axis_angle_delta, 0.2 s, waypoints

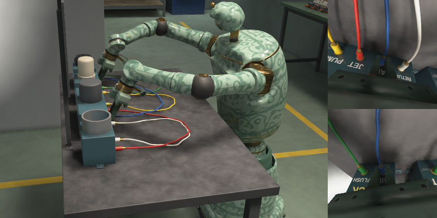R 715 -293 47, 40 -19 -90, -1 98 -21, 14. L 710 156 47, 42 -6 -90, -1 100 -7, 14. Base. Camera 870 1636 754, -23 -88 -41, -97 23 3

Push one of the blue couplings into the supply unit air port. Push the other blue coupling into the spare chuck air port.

right position: 0.1 0.0 0.0; rotation: 0.56 -0.24 0.79 0.1; gripper: 0.0
left position: 0.1 0.0 0.0; rotation: -0.50 -0.19 -0.85 0.1; gripper: 0.0
base: 0.0 0.0 0.0
